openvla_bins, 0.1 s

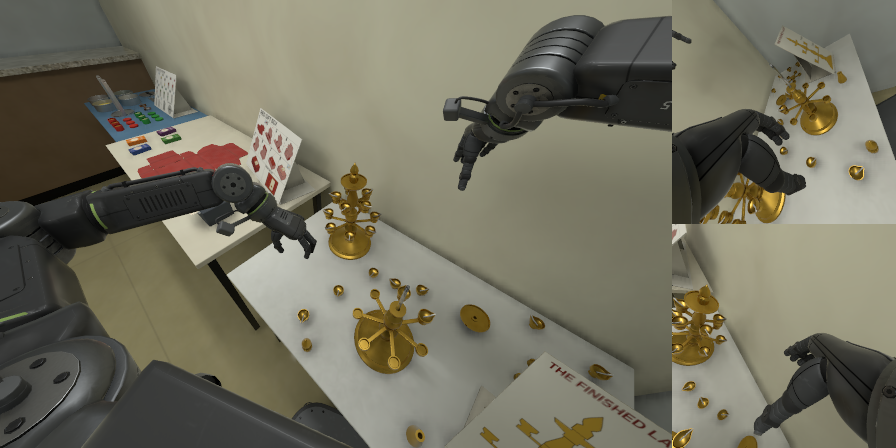R 238 -102 426, 0 70 71, 32 -68 66, 81, tips 13 -10 103, 18 89 104, 3 90 105, -11 90 102, -24 88 86. L -99 63 527, 0 70 72, -99 -10 10, 50, tips 12 -8 105, 20 -71 106, 6 -71 105, -9 -34 55, -18 -33 50. Base. Camera 1440, 0 -70 -72

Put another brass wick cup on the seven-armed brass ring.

128 128 128 128 128 128 255 128 128 128 128 128 128 128 128 128 128 128 128 128 128 128 128 128 128 128 128 128 160 128 128 128 128 128 128 128 128 128 128 128 128 128 128 128 128 123 137
